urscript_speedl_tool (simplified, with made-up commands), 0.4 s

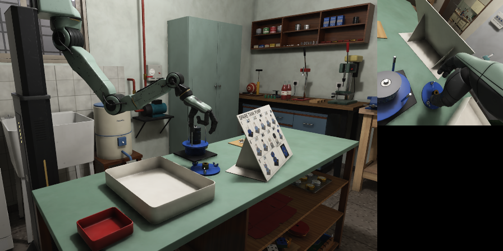R 64 280 1160, 1 100 -1, 96 -1 -28, 70, tips 19 12 148, 31 100 150, 8 101 150, -13 49 80. Base. Camera 457, 0 22 98, 100 0 0

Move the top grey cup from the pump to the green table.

speedl(in_tool([0.155, -0.084, -0.099, 0.00, 0.00, 0.20]), a=5)
rq_move(100)
set_thumb([0.000, 0.000, 0.000])
set_index([0.000, 0.000, 0.000])
set_middle([0.000, 0.000, 0.000])
set_ring([0.000, 0.000, 0.000])
set_base([0.000, 0.000, 0.000])
